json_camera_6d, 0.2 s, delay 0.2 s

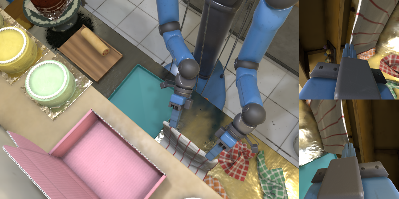R 95 95 993, -22 93 28, -46 16 -88, 2. L 226 210 944, -56 72 41, 45 -16 88, 2. Base. Camera 2078, -5 -33 -94
{"right": {"position": [0.095, 0.095, 0.993], "rotation": [0.863, 0.321, -0.391, -0.456, 0.158, -0.876], "gripper": 0.002}, "left": {"position": [0.226, 0.210, 0.944], "rotation": [-0.699, -0.675, 0.235, 0.449, -0.158, 0.880], "gripper": 0.002}, "base": [0.000, 0.000, 0.000]}

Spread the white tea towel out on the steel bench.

{"right": {"position": [0.120, 0.082, 1.033], "rotation": [0.842, 0.333, -0.424, -0.512, 0.247, -0.823], "gripper": 0.004}, "left": {"position": [0.251, 0.197, 0.984], "rotation": [-0.702, -0.673, 0.233, 0.508, -0.244, 0.826], "gripper": 0.004}, "base": [0.000, 0.000, 0.000]}
